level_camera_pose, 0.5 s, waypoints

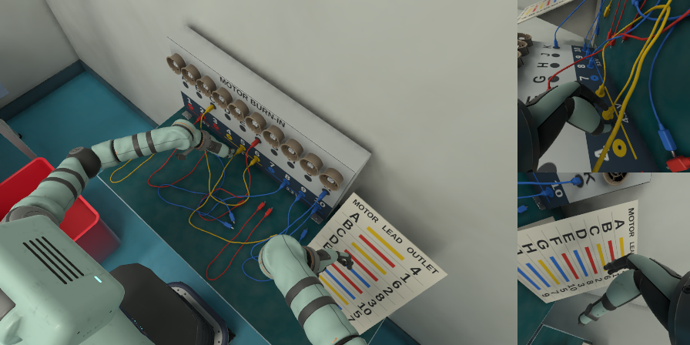R 199 790 132, 35 82 -45, 79 0 62, 81, tips 13 -10 103, 18 89 104, 3 90 105. L -71 989 588, 27 81 52, -89 0 46, 11, tips 13 -22 104, 13 -56 105, 6 -36 63. Base. Camera 1075, 3 89 45, 100 -4 0
R550698283535582455579500562081t500500500i500500500m500500500 L482747397527581552411500546011t500500500i500500500m500500500 B500500500

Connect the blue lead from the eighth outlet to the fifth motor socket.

R550697283536582455579500562081 L476750401495582558400500492011t500501500i499500500
